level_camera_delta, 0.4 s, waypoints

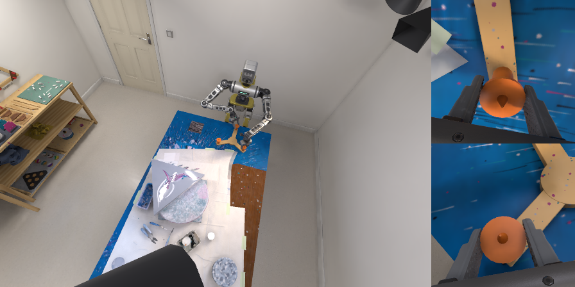R 359 1651 1331, 41 73 -55, -81 0 -59, 48. L 418 1662 1072, 0 100 -1, 92 0 38, 48. Base. Camera 2489, 6 83 55, 100 -7 0

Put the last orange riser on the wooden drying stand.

R499500499500500500490 L500500500500500500490 B500500500
